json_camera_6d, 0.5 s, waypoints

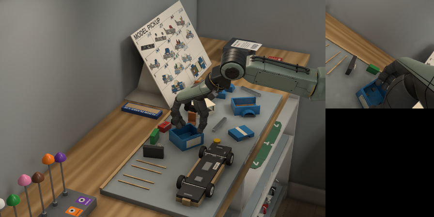R 85 53 1602, 1 87 49, -85 -25 46, 48, tips 20 22 149, 30 90 150, 8 89 150, -14 48 80. Camera 937, -2 -87 -50
{"arm": {"position": [0.085, 0.053, 1.602], "rotation": [-0.530, 0.424, -0.735, -0.848, -0.254, 0.465], "gripper": 0.048, "thumb": [0.020, 0.022, 0.149], "index": [0.030, 0.090, 0.150], "middle": [0.008, 0.089, 0.150], "ring": [-0.014, 0.048, 0.080]}}

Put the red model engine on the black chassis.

{"arm": {"position": [0.005, 0.014, 1.691], "rotation": [-0.621, 0.398, -0.675, -0.784, -0.301, 0.543], "gripper": 0.036, "thumb": [0.020, 0.029, 0.149], "index": [0.030, 0.083, 0.150], "middle": [0.008, 0.083, 0.150], "ring": [-0.014, 0.048, 0.079]}}
